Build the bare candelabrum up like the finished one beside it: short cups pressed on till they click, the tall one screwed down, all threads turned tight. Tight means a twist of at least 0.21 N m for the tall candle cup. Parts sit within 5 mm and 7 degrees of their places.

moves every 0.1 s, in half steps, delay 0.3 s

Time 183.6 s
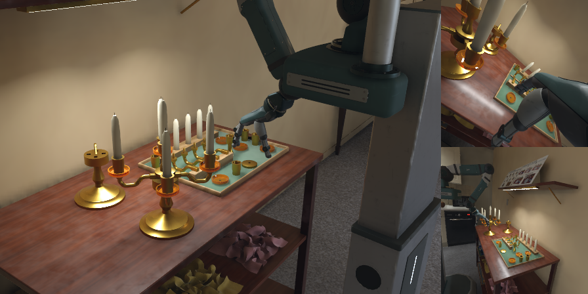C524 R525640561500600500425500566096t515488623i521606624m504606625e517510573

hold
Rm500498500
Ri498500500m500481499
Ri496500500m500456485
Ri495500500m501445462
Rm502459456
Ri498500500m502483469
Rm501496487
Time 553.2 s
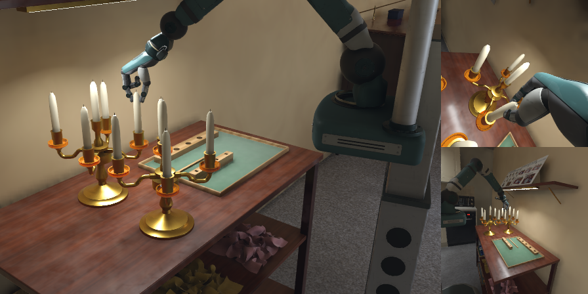C524 R441609577500600498402501520006t515531624i516559625m507545563e543507563

hold
Rt501508498i501493498
Rt500502499i500498499
Rt500499500i500501500
Rt500497500i500503500
Rt500495500i499506500m500500501
Rt500493500i499508500m500499505
Rt500497500i500505500m500499504
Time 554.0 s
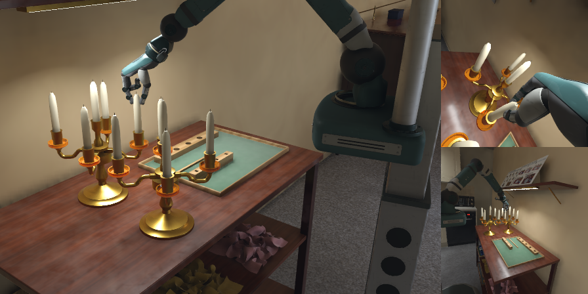C524 R441609577500600498402500520008t515530624i515561626m507545563e542508563

Rt501500500m500498505
Rt500502500m499500506
Rt500501500
hold
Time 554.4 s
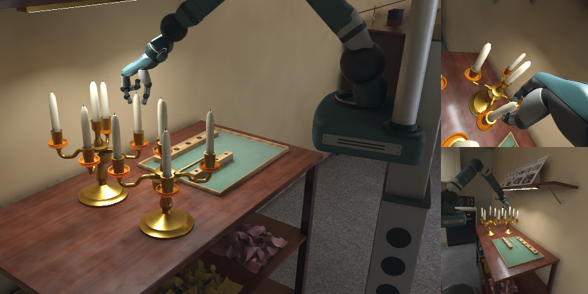C524 R441609577500600498402500520016t515524624i515568626m507543567e542508563

Rm500500502
Rm500500502
R500496500
R500480500
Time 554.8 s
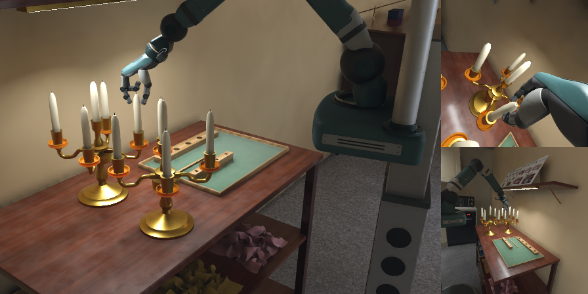C524 R441609577500600498402500520015t515526624i515568626m506543573e542508563

R500462500
R500454502
R503452504
R515450511506494501500
R531450524515486503500t500493500i500507500
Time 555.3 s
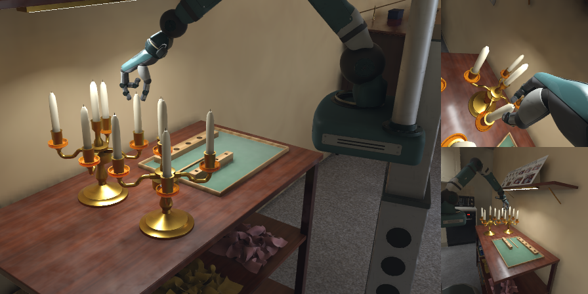C524 R441604577500600498402500520015t515526624i515568626m506543574e545506562

R563464548527478505500t500489500i500511500
R590484569538470507500t500490500
R602500581544470505500
R607512584546474503500
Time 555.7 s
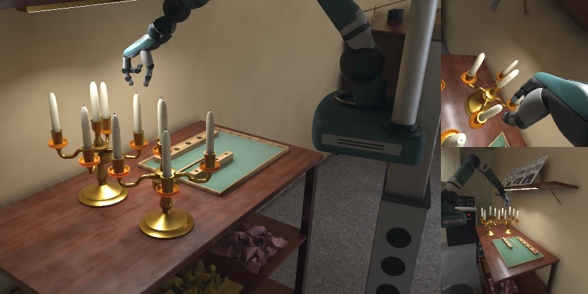C524 R446594581498600506401497513020t515522624i516572626m506543574e554500562

R603520585541480500500
R594520579535488499500
R574516564524496497500
R552512546514502497500
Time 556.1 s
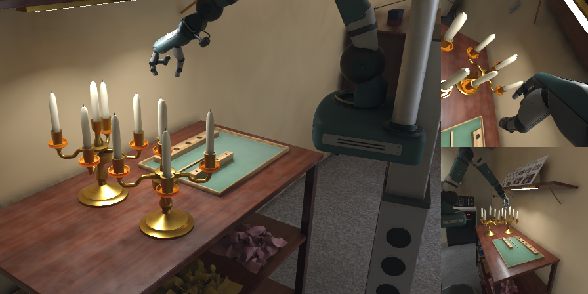C524 R464594596491594532400493494031t515515624i515579626m506543574e566495562

R526508527
hold
R501500504
hold
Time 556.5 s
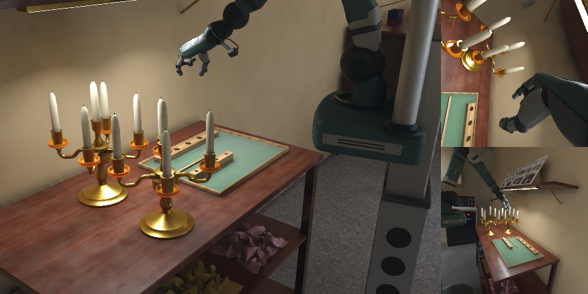C524 R481597610490587549401496488032t515514624i515579626m506543574e574492563

hold
hold
hold
hold
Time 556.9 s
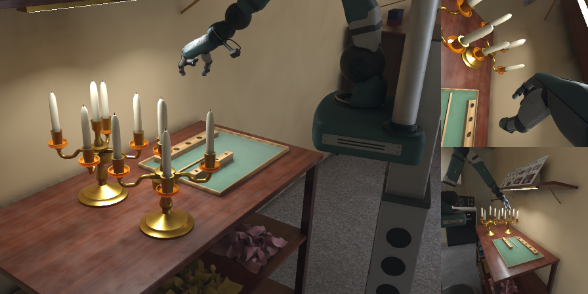C524 R481597610491587549401496488032t515514624i515579626m506543574e574492563

hold
hold
hold
hold
